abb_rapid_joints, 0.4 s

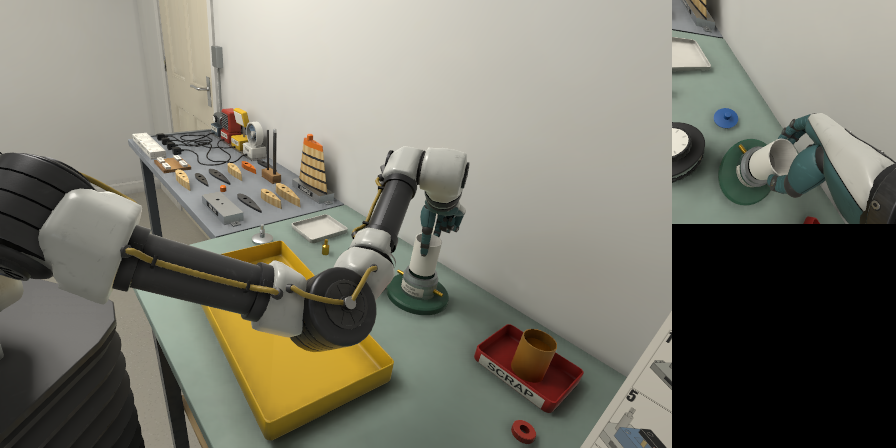R joints 34 57 81 51 -79 3, 513 -600 143, 0 0 -100, 98 -22 0, 50, tips 15 13 125, 24 78 125, 6 77 125, -10 43 56, -22 41 51. Torso joints 319. Base. Camera -242 -536 552, 87 16 -47, 22 -97 8
MoveAbsJ [34.5,57.4,80.7,50.8,-78.9,3.3], vmax, fine, tool0;
g_MoveTo 49.6;
Set_thumb [15.0,12.8,124.5];
Set_index [24.0,77.6,125.5];
Set_middle [6.4,77.1,125.1];
Set_ring [-9.8,43.1,55.8];
Set_little [-21.7,41.5,51.1];
Set_torso [319.2];
Set_base [0.0,0.0,0.0];

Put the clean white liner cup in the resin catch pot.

MoveAbsJ [30.8,56.2,79.7,50.2,-74.4,3.0], vmax, fine, tool0;
g_MoveTo 34.6;
Set_thumb [16.9,25.8,123.5];
Set_index [22.8,71.5,125.2];
Set_middle [6.3,71.0,123.9];
Set_ring [-10.0,42.5,56.0];
Set_little [-21.0,40.7,51.8];
Set_base [0.0,0.1,0.0];
